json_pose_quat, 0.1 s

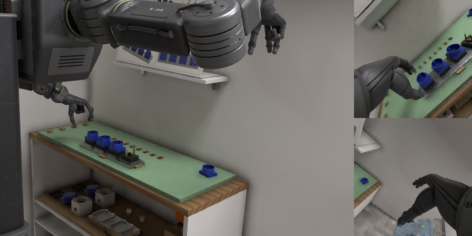R 399 -404 456, 0 0 -100, 100 0 0, 81, tips 13 -11 103, 20 89 104, 5 90 105, -9 33 55, -18 33 50. L 357 281 123, 21 -7 -97, -97 13 -22, 49, tips 13 -8 104, 20 -70 105, 6 -70 105, -8 -34 56, -18 -33 50. Base. Camera -501 -945 550, 72 64 -26, 68 -73 6
{"right": {"position": [0.399, -0.404, 0.456], "rotation": [0.001, -0.707, -0.707, 0.000], "gripper": 0.081, "thumb": [0.013, -0.011, 0.103], "index": [0.020, 0.089, 0.104], "middle": [0.005, 0.090, 0.105], "ring": [-0.009, 0.033, 0.055], "little": [-0.018, 0.033, 0.050]}, "left": {"position": [0.357, 0.281, 0.123], "rotation": [0.056, -0.651, 0.751, -0.098], "gripper": 0.049, "thumb": [0.013, -0.008, 0.104], "index": [0.020, -0.070, 0.105], "middle": [0.006, -0.070, 0.105], "ring": [-0.008, -0.034, 0.056], "little": [-0.018, -0.033, 0.050]}, "base": [0.000, 0.000, 0.000]}

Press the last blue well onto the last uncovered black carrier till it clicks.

{"right": {"position": [0.398, -0.417, 0.444], "rotation": [-0.001, -0.716, -0.698, 0.004], "thumb": [0.013, -0.010, 0.103]}, "left": {"position": [0.356, 0.281, 0.123], "gripper": 0.050, "middle": [0.006, -0.070, 0.106]}}
